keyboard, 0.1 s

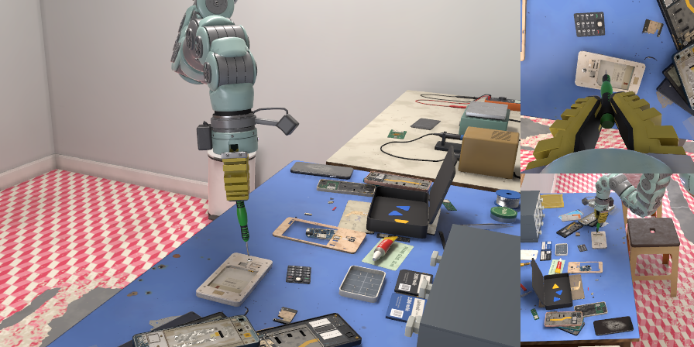R -26 324 832, 8 99 -10, -2 -10 -99, 7. Camera 472, 1 33 94, 100 -3 0

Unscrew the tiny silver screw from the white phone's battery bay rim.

> a13 f1 s5 i2 q1 j1 x6
